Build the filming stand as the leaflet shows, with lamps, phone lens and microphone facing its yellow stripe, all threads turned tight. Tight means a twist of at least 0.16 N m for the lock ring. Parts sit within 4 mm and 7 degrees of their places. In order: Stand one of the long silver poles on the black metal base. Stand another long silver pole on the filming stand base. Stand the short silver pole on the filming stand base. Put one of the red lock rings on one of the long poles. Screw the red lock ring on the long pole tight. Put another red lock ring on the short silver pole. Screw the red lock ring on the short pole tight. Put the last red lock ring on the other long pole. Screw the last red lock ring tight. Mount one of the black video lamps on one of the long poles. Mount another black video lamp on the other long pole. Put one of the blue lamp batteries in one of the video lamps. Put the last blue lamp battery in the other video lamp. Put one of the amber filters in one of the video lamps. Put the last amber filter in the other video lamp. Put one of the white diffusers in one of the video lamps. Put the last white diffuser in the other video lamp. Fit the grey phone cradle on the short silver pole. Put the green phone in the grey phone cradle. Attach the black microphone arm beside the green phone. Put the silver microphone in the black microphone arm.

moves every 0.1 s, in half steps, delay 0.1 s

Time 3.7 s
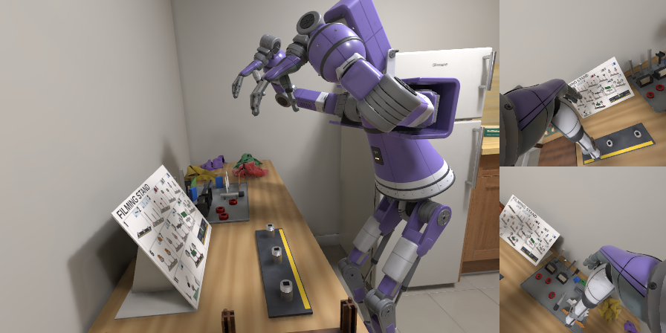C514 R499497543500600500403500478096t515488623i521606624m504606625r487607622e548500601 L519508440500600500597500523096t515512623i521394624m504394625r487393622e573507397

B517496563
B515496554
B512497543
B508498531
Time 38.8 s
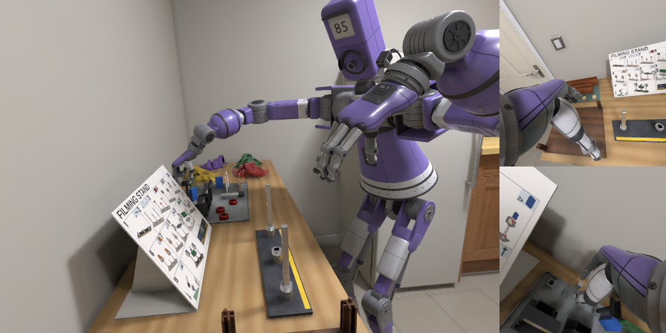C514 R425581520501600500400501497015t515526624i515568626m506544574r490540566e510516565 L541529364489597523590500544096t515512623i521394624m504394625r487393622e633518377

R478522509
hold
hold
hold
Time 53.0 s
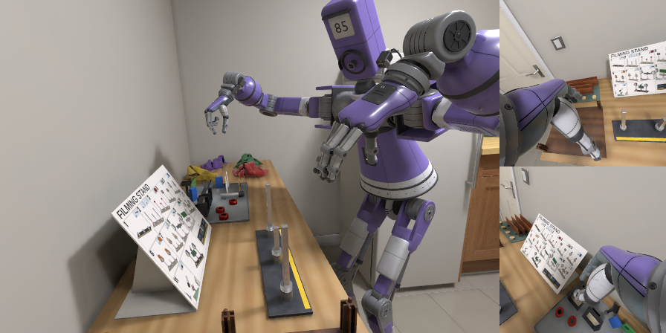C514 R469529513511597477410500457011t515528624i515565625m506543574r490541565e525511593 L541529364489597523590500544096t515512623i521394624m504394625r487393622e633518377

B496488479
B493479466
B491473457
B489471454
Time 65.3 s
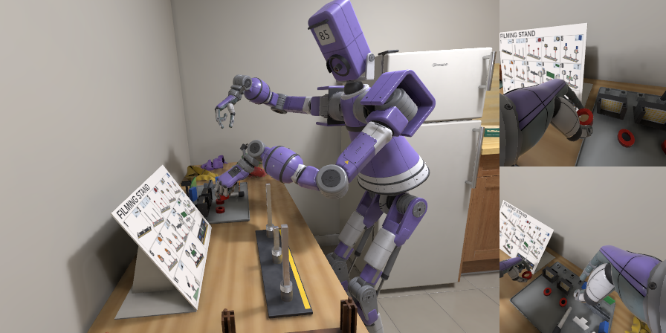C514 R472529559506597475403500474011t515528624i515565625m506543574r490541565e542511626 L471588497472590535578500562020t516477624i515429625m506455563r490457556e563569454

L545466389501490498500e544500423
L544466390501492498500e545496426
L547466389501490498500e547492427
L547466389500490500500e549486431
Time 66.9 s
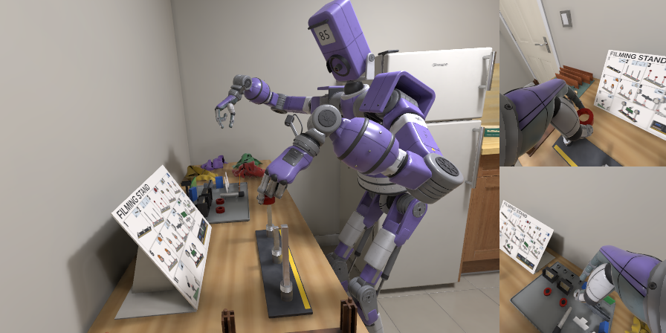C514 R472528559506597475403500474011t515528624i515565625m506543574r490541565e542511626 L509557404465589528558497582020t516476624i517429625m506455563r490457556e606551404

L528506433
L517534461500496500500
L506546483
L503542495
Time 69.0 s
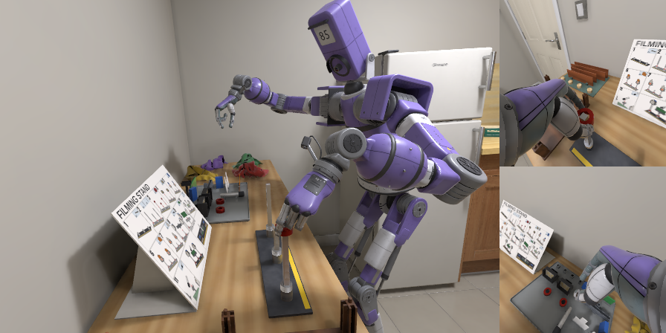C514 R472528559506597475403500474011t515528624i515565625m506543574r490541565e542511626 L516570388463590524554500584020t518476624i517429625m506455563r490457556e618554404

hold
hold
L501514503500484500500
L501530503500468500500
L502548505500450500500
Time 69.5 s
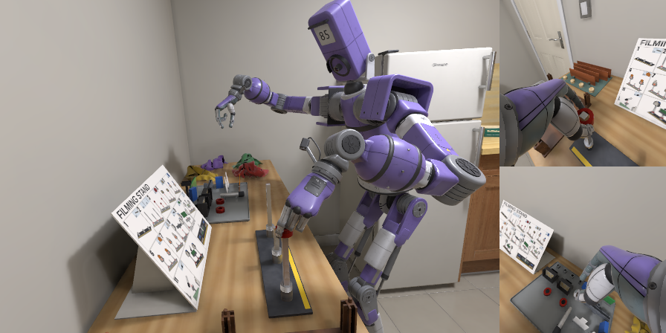C514 R472528559506597475403500474011t515528624i515565625m506543574r490541565e542511626 L516571388461590521548500588020t518476624i517429625m506455563r490457556e618554405

L499556506500438500500
L499560506500432500500
L499560506498432499500e446548543
L499562506498432499500e440542546
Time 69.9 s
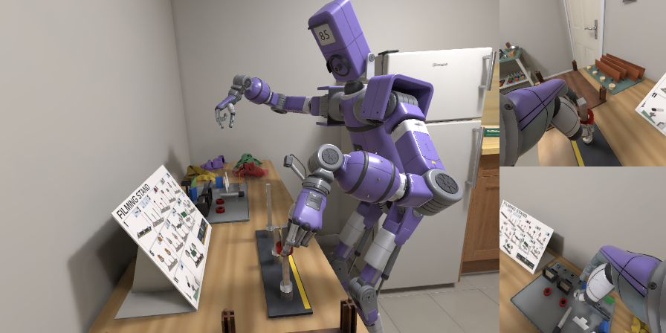C514 R472529559506597475403500474011t515528624i515565625m506543574r490541565e542511626 L516583388456590503506499600020t518476624i517429625m506455563r490457556e611564412

L498562508500432500500e434538553
L497560507500432500500e431532555
L497558507499436497500
L497548505499454497500
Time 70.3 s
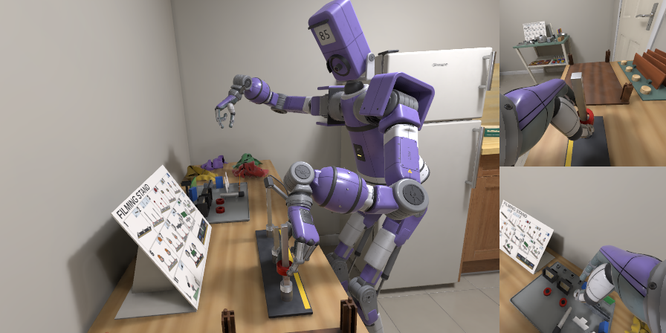C514 R472528559506597475403500474011t515528624i515565625m506543574r490541565e542511626 L515596389459590482458499591020t518476624i517429625m506455563r490457556e599572422

L498536504498474499500
L499520502
L500508500500498500500
hold
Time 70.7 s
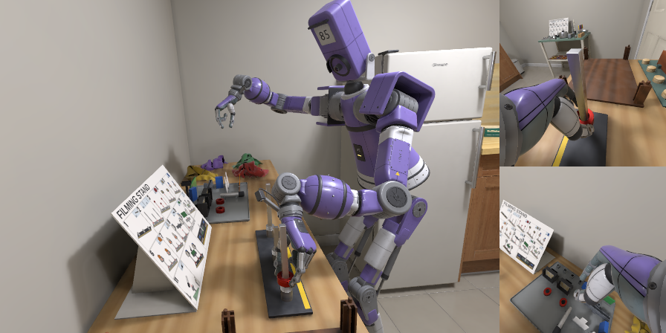C514 R472528559506597475403500474011t515528624i515565625m506543574r490541565e542511626 L515602389464590474443500582020t518476624i517429625m506455563r490457556e592575428

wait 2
L503502499
L504502497
L504504497t501474492
L501506498
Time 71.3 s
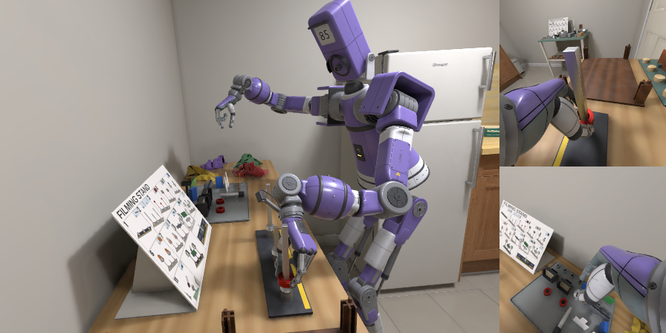C514 R472529559506597475403500474011t515528624i515565625m506543574r490541565e542511626 L516603389464590475443500582020t518476624i517429625m506455563r490457556e592575428

L500508500
L500508500
L500510500
L502508501
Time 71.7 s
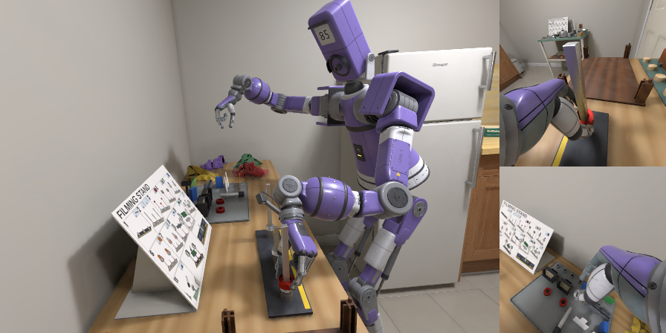C514 R472529559506597475403500474011t515528624i515565625m506543574r490541565e542511626 L516604389463590475443500582020t517476624i517429625m506455563r490457556e593575429

L502506501
L500500500
hold
hold
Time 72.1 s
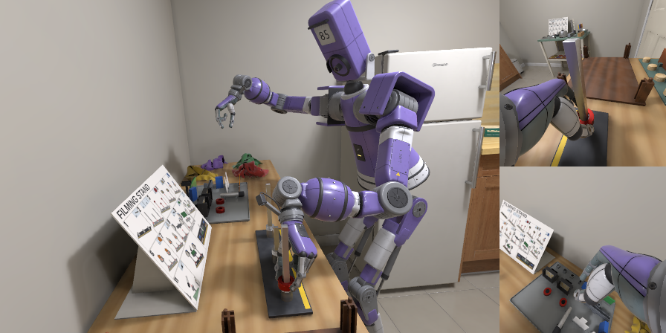C514 R472529559506597475403500474011t515528624i515565625m506543574r490541565e542511626 L516604389464590475443500582020t517476624i517429625m506455563r490457556e592576429

hold
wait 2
L504500497501540498500t500485496i501515496
L503502495501580498500t500499500i500502500
L503502493500602500500i500501500e618466431
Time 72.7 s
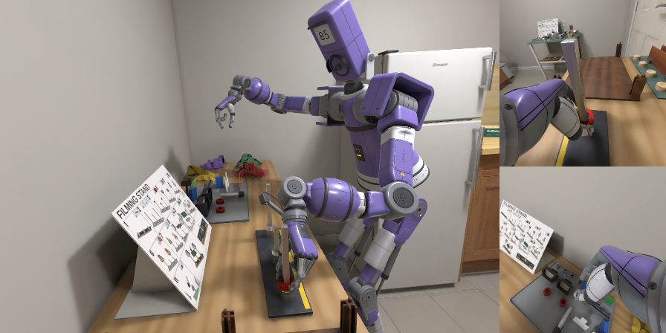C514 R472529559506597475403500474011t515528624i515565625m506543574r490541565e542511626 L516605389461590482460501591020t517477624i516429625m506455563r490457556e596576427

L502502492500608500500t500499500e615442423
L499500493502614501500t497495500i499502500m500502511r500503510e598420421
L498500495502614501500t498489498i500508499m500502509r500503508
L498496495501594503500t498484496i501515497m500501504r500501503
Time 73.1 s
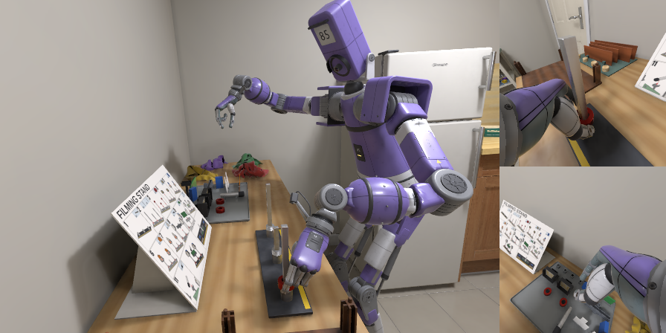C514 R472529559506597475403500474011t515528624i515565625m506543574r490541565e542511626 L516605388461591515536500593021t517477625i516426625m506457568r490459561e618565412

L498494495501574503500m500500497r500500497
L496494494502566501500t500489498i501513498
L497496492502562501500t500492498i501511498m500500497r500500497
L495496491501562503500i501510498m500500497r500499497
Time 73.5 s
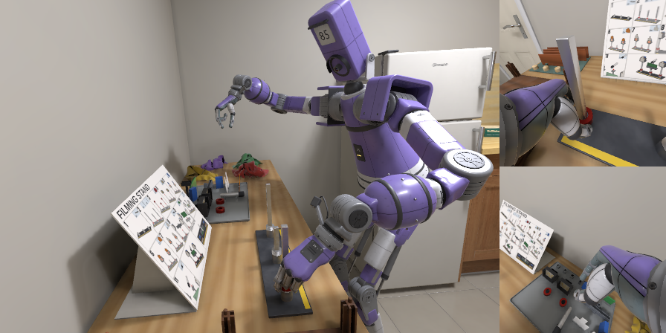C514 R472528559506597475403500474011t515528624i515565625m506543574r490541565e542511626 L516605388475591534580499560019t516476624i515427625m506457568r490460560e620550403

L495496493499566502500t500494499i501507499m500500497
L494496495499568502500t499495499i500505499m500499498
L493496497501564503500t499497500i500502500m500499500
L494496499502560501500t500499500i500499500m500500502r500501501
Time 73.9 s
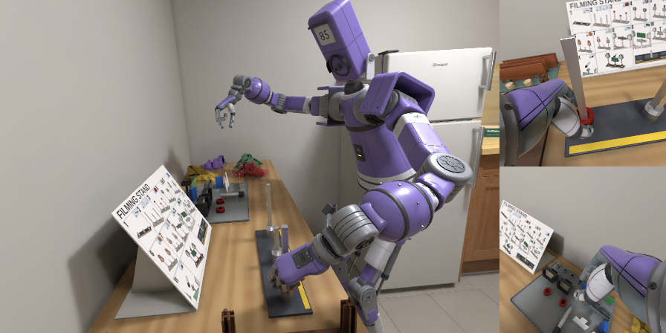C514 R472528559506597475403500474011t515528624i515565625m506543574r490541565e542511626 L515605388493590542598500518020t517477624i515427625m506456565r490459558e610552404

L494496499500560500500t499500500
L496496500500538500500t500501500i501498500
L499496502500494500500t499502500i500498500
L504498500498458499500t500502499i500497500
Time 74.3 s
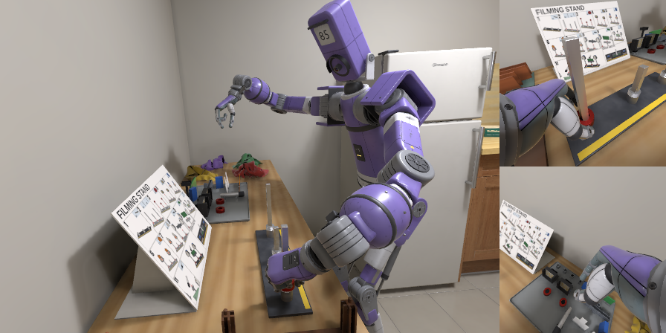C514 R472529559506597475403500474011t515528624i515565625m506543574r490541565e542511626 L515605388506590543599500486024t517480625i515425625m506457567r490460558e591550407

L507498499500444500500i500499500e603506479
L504498500502438501500t500503500m500500502r500500502
L504500502500436500500t499502500m500500505r500500505
L505500504500436500500m500500506r500500505e569480487
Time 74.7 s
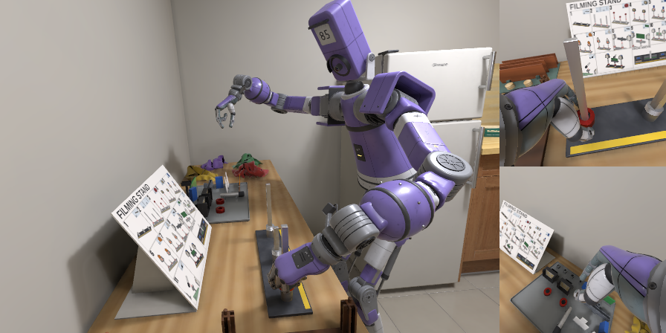C514 R472528559506597475403500474011t515528624i515565625m506543574r490541565e542511626 L516605387489590541596500528027t517482624i515424625m506457568r490460560e609551403

L505500507501436503500r500500505e554498499
L505500509501434503500t499500500m500500503e540524515
L502500505502432501500e524540523
L501502503500428500500
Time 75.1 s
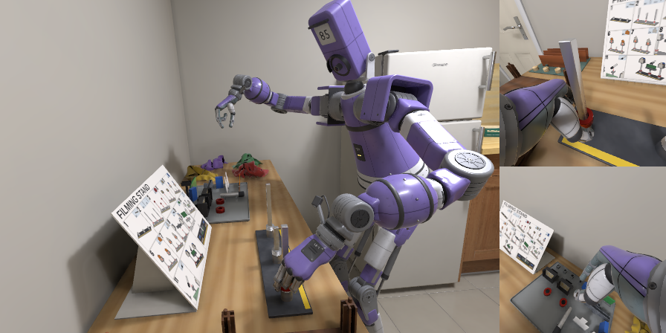C514 R472528559506597475403500474011t515528624i515565625m506543574r490541565e542511626 L516605389471590531573500568027t516482624i515424625m506457574r490460565e621551403

L502502505500410500500
L502500505500396500500
L502500505500388500500
L497500505498390499500t500497500i500503500
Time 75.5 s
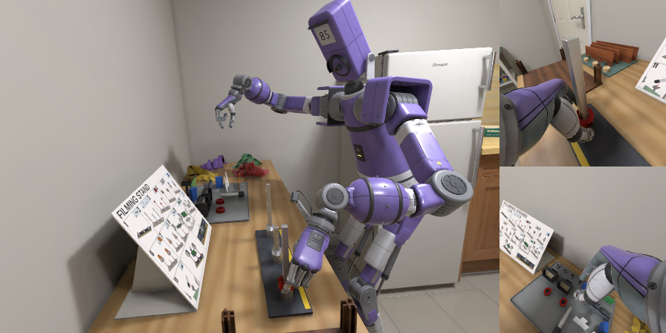C514 R472528559506597475403500474011t515528624i515565625m506543574r490541565e542511626 L516605388457590507515500599027t515482624i515424625m506457574r490460566e619566413

L496502509499396497500t500495500i500505500e381542571
L496502509499416497500t500499500i500501500e394518553
L498500504499480497500t500492499i500508499m500500499r500500499e470502512
L501502498502550496500t502483496i502516496m500500497r500500497
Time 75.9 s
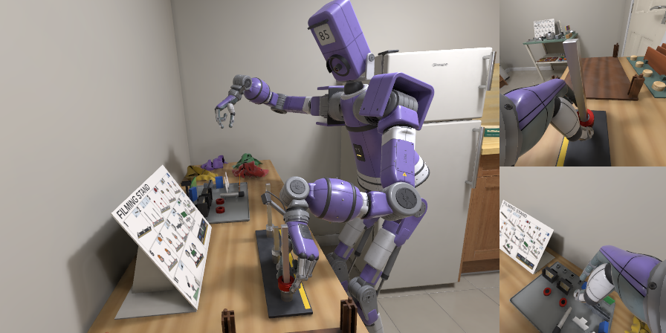C514 R472529559506597475403500474011t515528624i515565625m506543574r490541565e542511626 L515605389461590479453500588024t515480624i515426626m506457574r490460566e597576427

L503502493501590498500t502474493i503526492
L503500493500606500500t501477494i503523494m500500497r500500497e612444425
L501500494501614498500t500479495i502520495m500500497r500500497e599418419
L500502496503614499500t499482496i502517496m500500497
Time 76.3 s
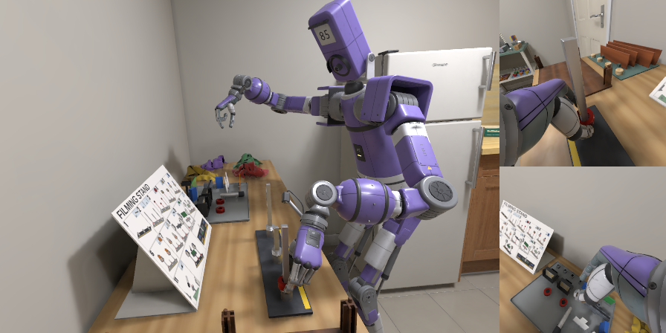C514 R472528559506597475403500474011t515528624i515565625m506543574r490541565e542511626 L516605388457590506515501599020t517477624i515428625m506457570r490460562e613570417

L498500495502596501500t499486497i502516497m500500497r500500497
L500500496502576501500t499489498i502513498m500500497
L498500495502566501500t499492498i502511498m500500497r500499497
L499500493502564501500t499495499i501509498m500500497
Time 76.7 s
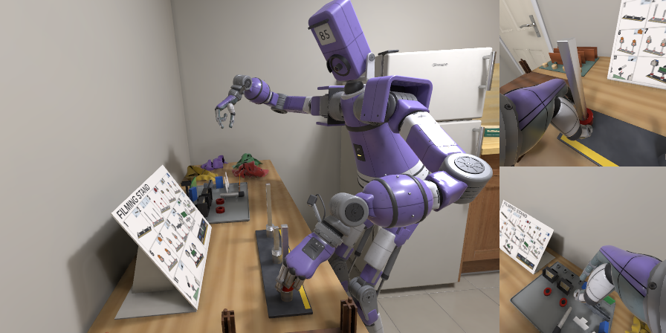C514 R472529559506597475403500474011t515528624i515565625m506543574r490541565e542511626 L516605388471591531573500569020t515476624i515427626m506457567r490460559e622553404

L497500492502562501500t499496499i501507499m500499498
L496500494500566500500r500499499
L495500496500568500500t498493499i501509499
L495500497502566501500t499496499i500504499
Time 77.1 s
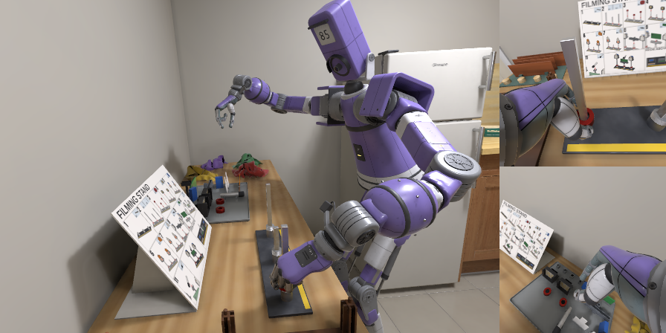C514 R472529559506597475403500474011t515528624i515565625m506543574r490541565e542511626 L516605388487591540596500529021t516477624i515427625m506456564r490458557e614551403

L492500503502562501500t501501500i500500499m500501500r500501501
L492500503500558500500t501502500i500499500
L496498503500536500500t500502500i500498500
L500498500500492500500t500502500i500497500
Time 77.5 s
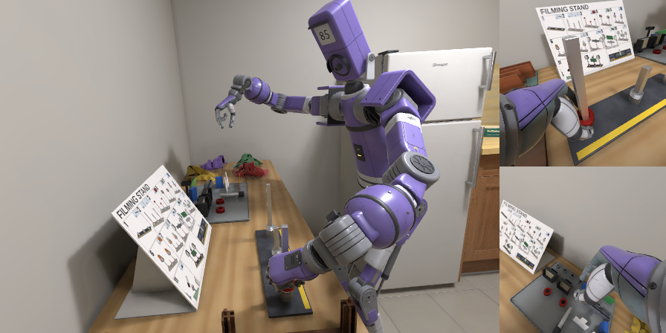C514 R472529559506597475403500474011t515528624i515565625m506543574r490541565e542511626 L515605388505590543599501487023t516479624i515426625m506457564r490459557e593551407

L505500498498458499500t500502500i500498500
L507500499498442499500e604510477
L506498501500436500500t500502500m500500504r500501503
L505500503502432501500t499501500m500500506r500501506
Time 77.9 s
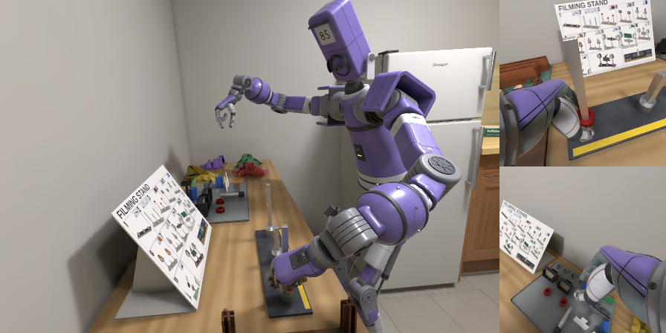C514 R473528559506597475403500474011t515528624i515565625m506543574r490541565e542511626 L516605387493591542599500516026t516481624i515424625m506457564r490459558e604552405

L505500504502432501500t499501500m500500506e571480488
L505500509502434501500m500500506r500500505e551500500
L503498508501434503500e537526516
L502500505501434503500r500500502
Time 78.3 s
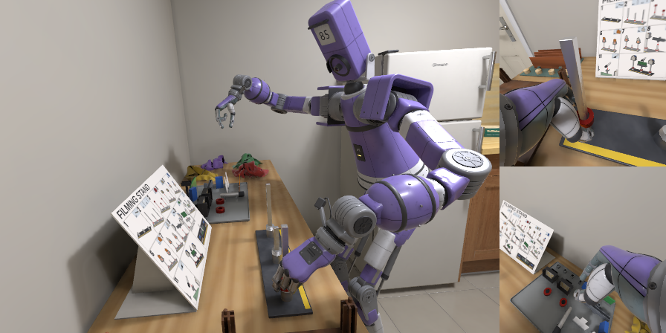C514 R472528559506597475403500474011t515528624i515565625m506543574r490541565e542511626 L516605388474590534580500560027t515482624i515424625m506457572r490460564e619550402

L503502504500428500500
L503502504501410498500
L503500504500394500500
L500500504498388499500
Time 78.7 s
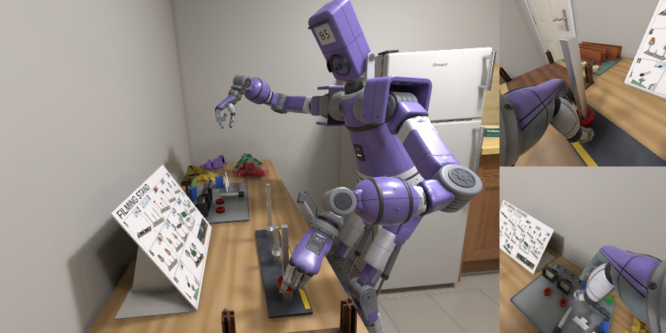C514 R472529559506597475403500474011t515528624i515565625m506543574r490541565e542511626 L516605389459590515534500594027t515483624i515424625m506457573r490460566e621561410

L498502508498386499500t500497500i500503500m500500501
L496502509499396497500t500495500i500505500e379540570
L496502509501412498500e389516555
L497500507499448497500t501493499i501507499m500499499
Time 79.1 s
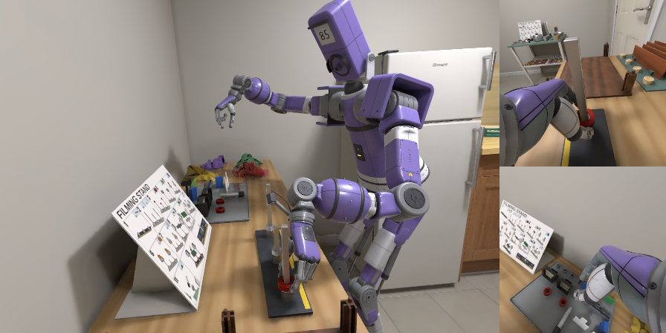C514 R472529559506597475403500474011t515528624i515565625m506543574r490541565e542511626 L516605388459590482459500591023t515480624i515427625m506457574r490460566e602576425

L499500506500482496500t501484497i502515497m500500497r500500497
Lt502479494i503521494
Lt501481495i502519495m500500497r500500497
L500500500500508500500t501483496i501517496m500500497r500500497
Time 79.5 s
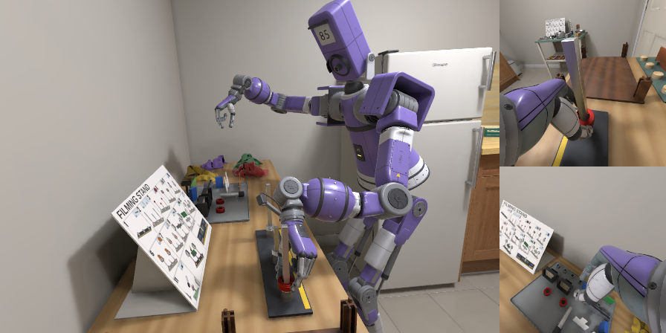C514 R472528558506597475403500474011t515528624i515565625m506543574r490541565e542511626 L516605389464590476446501584019t515477624i516429625m506457571r490460563e593576430

L502500496500538500500t501486497i501516496m500500497
L503502493502574501500t501487498i501514497m500500497r500500497
L502502492502596501500t501490498i502512498m500500497r500499497e610468433
L502502492500608500500t500491498i501509498m500500497e611442423
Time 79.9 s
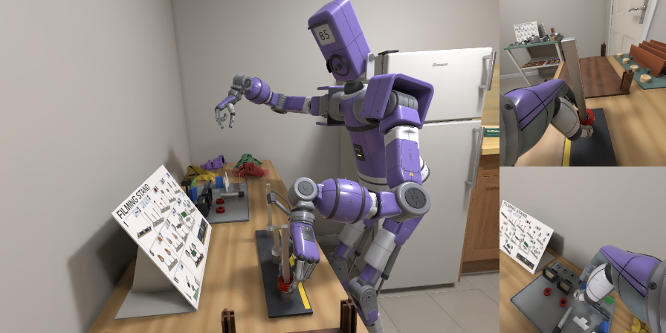C514 R472528559506597475403500474011t515528624i515565625m506543574r490541565e542511626 L516605388458590490479500598020t516477624i515429625m506457568r490460560e602576425

L499502493500612500500t499492499i501507499m500500497r500499498e593422423
L496502494503610499500t499494499i501506499m500499498r500499499
L498500495502596501500i501507499r500499499
L498500495501576503500
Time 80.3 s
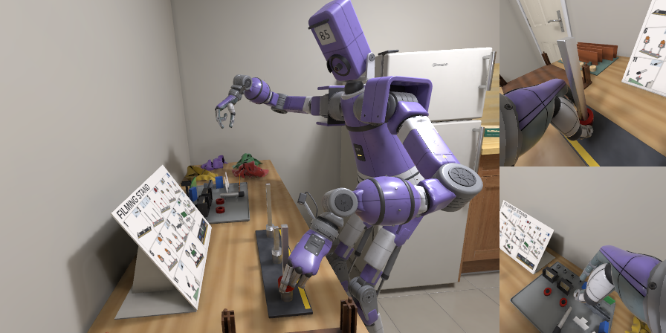C514 R472528559506597475403500474011t515528624i515565625m506543574r490541565e542511626 L516605388465591523554500584020t516477624i515428625m506456564r490458557e621561409

L495500496502566501500
L496500494502564501500t499494499i501509499
L496500494502564501500
L494500495499568502500
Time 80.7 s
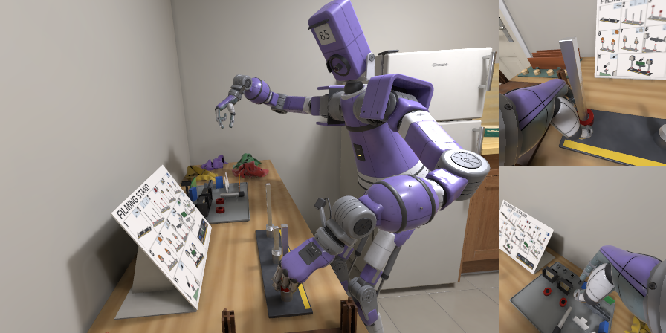C514 R472529559506597475403500474011t515528624i515565625m506543574r490541565e542511626 L516605388480590538588500548021t516477624i515428625m506456564r490458557e619550403

L495500497499568502500t499495499i501506499
L495500497500566500500t499498500i500502500
L494500499500560500500t499500500i500499500
L496500500500556500500t500501500i500498500
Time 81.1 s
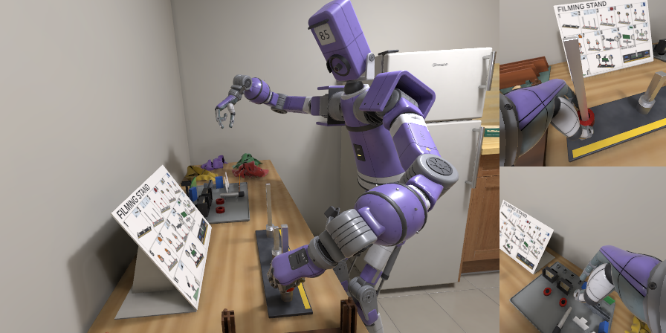C514 R472528559506597475403500474011t515528624i515565625m506543574r490541565e542511626 L515605387498590543600500503022t516479625i515428626m506456564r490458557e603553405

L499500502500524500500t500501500i500497500
L502500501499482497500t500502500i500497500
L507500499499454497500t500501500i500497500
L506500501500442500500e605506480
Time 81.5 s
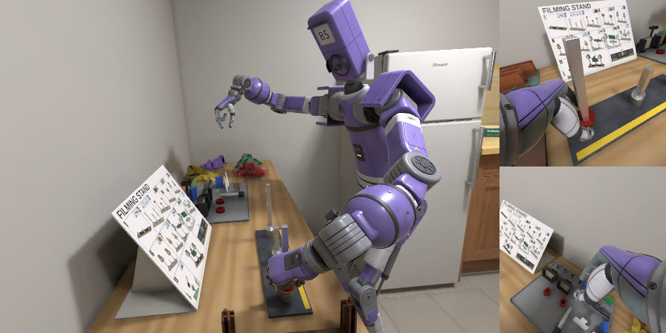C514 R472529559506597475403500474011t515528624i515565625m506543574r490541565e542511626 L515605388501590543600500497026t516481625i515425626m506456564r490458557e594552407

L506500501500434500500m500501505r500501504
L505500503500432500500m500501507r500501505
L504500506499432502500t499501500m500501507r500501506e566488492
L505500509501434503500m500500505r500501505e548516510
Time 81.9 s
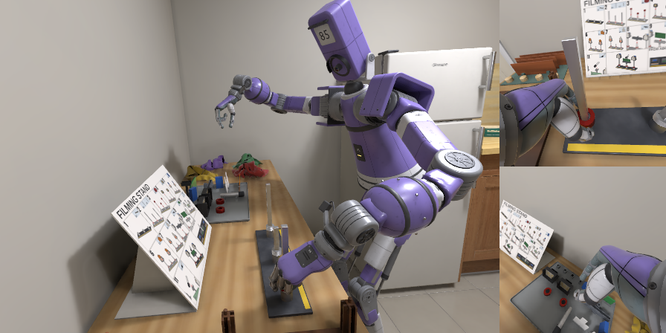C514 R472528559506597475403500474011t515528624i515565625m506543574r490541565e542511626 L516605387482591538590500543027t516482625i515423626m506457570r490459561e614550402

L504500506502434501500r500501504e534536521
L503500504502430501500m500499502
L502502505500418500500
L502500505500402500500
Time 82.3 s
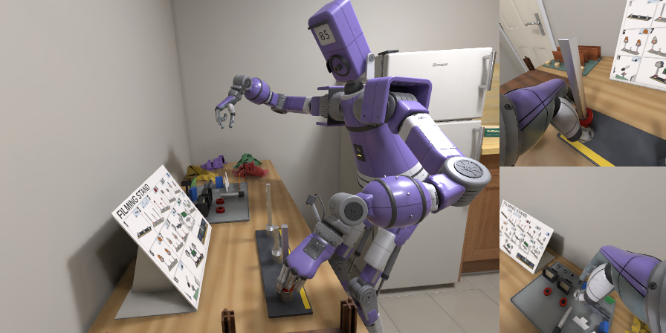C514 R472529559506597475403500474011t515528624i515565625m506543574r490541565e542511626 L516605389465590525559500581028t515483625i515423626m506456574r490460566e622556406

L502500505500390500500
L500500504498386499500
L497502507499392497500t500495500i500506500
L496502509499400497500t501491499i501508499e379528566
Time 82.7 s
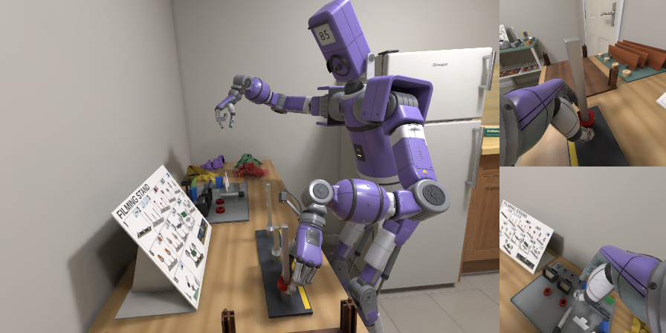C514 R472528559506597475403500474011t515528624i515565625m506543574r490541565e542511626 L516605388456590493485500599028t515483625i515423626m506456574r490460566e611573420

L497502507499446497500t500497500i500502500e431506533
L499502502499516497500t500496499i500503499
L503502495502574496500t500492498i501511498m500500498r500499498
L503502493501600498500t501485496i502517496m500500497r500500497e609460431
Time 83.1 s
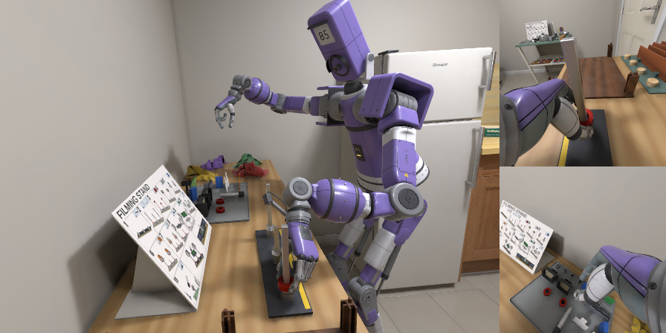C514 R472529559506597475403500474011t515528624i515565625m506543574r490541565e542511626 L515605388459590485468501595022t515479624i515427625m507456574r490460566e599577427

L502500492500610500500t500482495i502517496m500500497e607436421
L501500494503612499500t500482496m500500497r500500497e585416421
L501500494503600499500t500485497i502514497m500500497r500500497
L501498494502566501500t499486497m500500497
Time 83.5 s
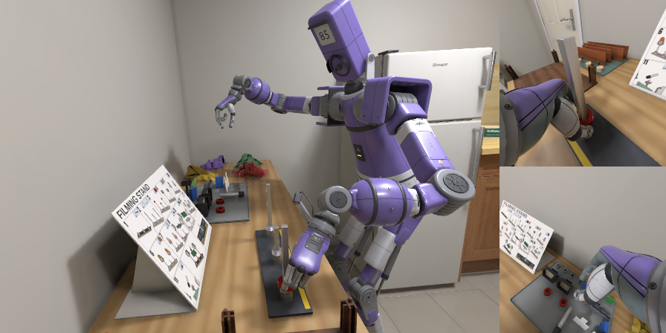C514 R472529559506597475403500474011t515528624i515565625m506543574r490541565e542511626 L515605388462591518544500590020t516477624i515428625m507456570r490460562e619565412

L502498496501536503500t499487497i502514497m500500497r500500497
L501498498502524501500t499488498i501513498m500500497
L499498497500522500500t499489498i501512498m500500497r500499497
L500500496500522500500t500490498i501512498m500500497
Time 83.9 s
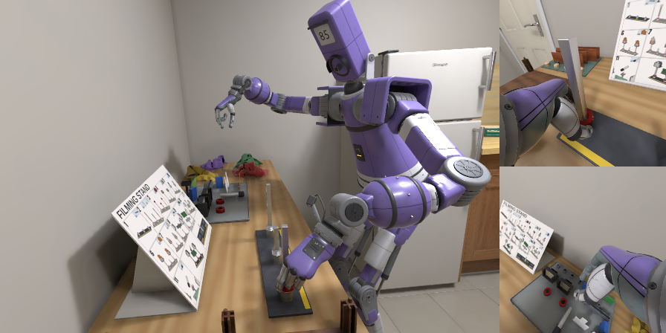C514 R472529559506597475403500474011t515528624i515565625m506543574r490541565e542511626 L515605388468590529567501574020t515477624i515428625m507456566r490460558e622556406

L500500496501522498500t499492498i501509498
L500500496501522498500t499495499i501507499m500499498r500499499
L499500497500522500500t499496499i501505499m500499500r499499500
L499500497502522501500t499495499m500500502r500499501
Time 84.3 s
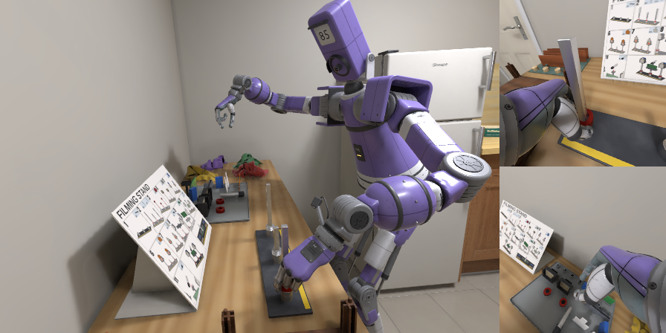C514 R472529559506597475403500474011t515528624i515565625m506543574r490541565e542511626 L515605388473590533578501562022t516478624i515428625m507455563r490458557e621552404

L500500496500522500500t499493499i501506499
L500500496501528498500t499492499i501507499r500500501
L497500496501546498500t499489498i501510498m500500499
L495500496500562500500r500500499
